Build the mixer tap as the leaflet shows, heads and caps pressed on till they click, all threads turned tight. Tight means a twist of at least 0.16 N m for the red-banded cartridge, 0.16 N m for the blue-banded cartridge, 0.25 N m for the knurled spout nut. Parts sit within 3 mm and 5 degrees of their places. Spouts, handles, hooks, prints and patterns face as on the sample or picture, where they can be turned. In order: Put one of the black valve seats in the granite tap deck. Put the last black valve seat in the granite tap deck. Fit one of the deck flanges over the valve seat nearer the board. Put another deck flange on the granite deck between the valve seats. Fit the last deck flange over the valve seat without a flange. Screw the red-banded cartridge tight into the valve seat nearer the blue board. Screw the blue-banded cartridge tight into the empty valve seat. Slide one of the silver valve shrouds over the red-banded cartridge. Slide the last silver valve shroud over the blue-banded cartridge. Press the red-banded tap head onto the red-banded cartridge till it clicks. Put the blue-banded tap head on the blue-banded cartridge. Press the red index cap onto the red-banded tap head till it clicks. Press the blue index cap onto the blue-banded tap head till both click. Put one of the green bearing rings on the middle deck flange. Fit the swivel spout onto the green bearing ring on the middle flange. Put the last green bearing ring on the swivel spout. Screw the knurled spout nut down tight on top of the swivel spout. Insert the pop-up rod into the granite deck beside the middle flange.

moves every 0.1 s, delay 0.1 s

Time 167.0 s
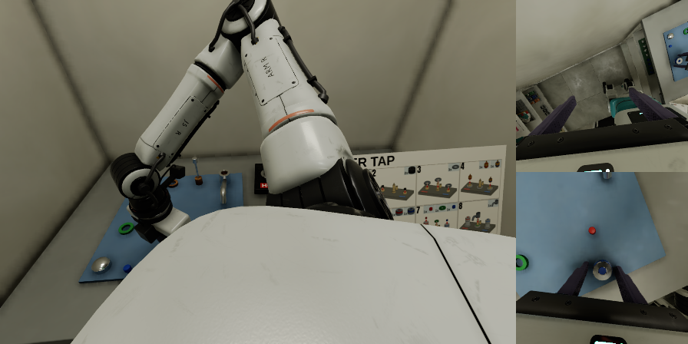C537 R456627331506599510586500450065e501512356 L432509191500600500519500598128e469477136 E421537

hold
hold
hold
hold
R500500500500500500490
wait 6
R500491500
R500481500
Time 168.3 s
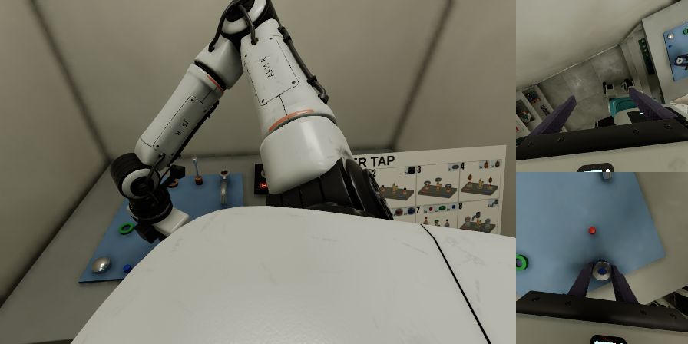C537 R456626331506599510586500450043e501512356 L432509191500600500519500598128e469477136 E421537

R500467500
R501457503
R507458516500503499500
R513467531501506499500
R517478542500510500500e541507502
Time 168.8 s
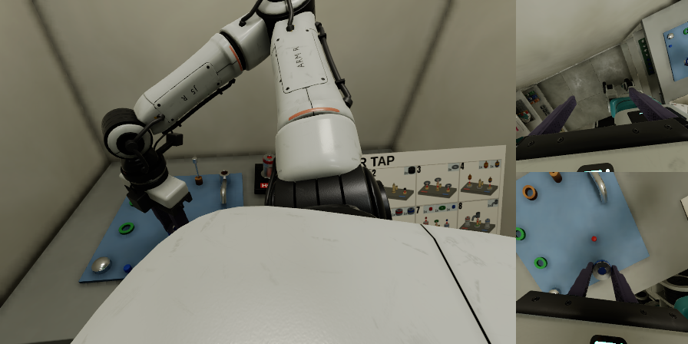C537 R458607335506599510585500447043e514508356 L432509191500600501519499598128e469477136 E421537

R520487547500512499500
R523491548501513499500
R526491549502514499500
R529491548501514499500
R532492545501513499500
